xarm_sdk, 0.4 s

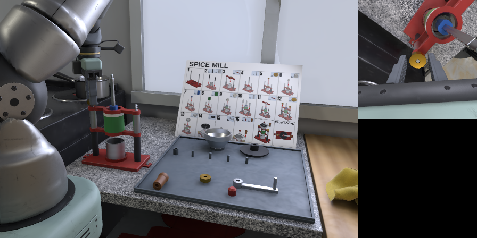R 491 148 189, 0 0 -100, -73 -68 0, 38. Camera -289 -352 414, 91 27 -30, 29 -96 1
arm.set_servo_cartesian([490.8, 148.3, 189.2, -179.8, 0.1, -46.8])
arm.set_gripper_position(296)

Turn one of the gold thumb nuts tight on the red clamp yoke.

arm.set_servo_cartesian([491.1, 147.8, 188.7, -179.8, 0.1, 0.7])
